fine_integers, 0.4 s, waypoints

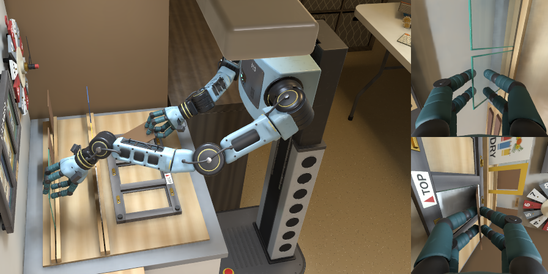R 426 -123 94, 88 0 -48, 48 -3 88, 0, tips 19 -9 129, 19 6 129, -19 8 129, -19 -7 129. L 766 154 148, 74 0 -67, -67 1 -74, 12, tips 19 15 131, 19 -14 131, -19 -14 131, -19 14 132. Base. Camera 628 1214 1233, -22 -72 -65, -97 24 6
42565,-12297,9386,15960,15489,9466,0,1860,-898,12930,1857,625,12947,-1857,840,12885,-1857,-672,12933,76563,15446,14808,-17183,17303,-7711,1189,1859,1452,13081,1857,-1357,13136,-1857,-1355,13146,-1857,1429,13154,0,0,0

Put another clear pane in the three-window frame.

42941,-12290,7861,16524,16074,9310,0,1860,-457,12816,1857,-5,12640,-1857,167,12594,-1857,96,12549,76578,15440,14800,-17181,17307,-7704,0,1859,836,12846,1857,-303,12687,-1857,-305,12680,-1857,239,12674,-1,1,1
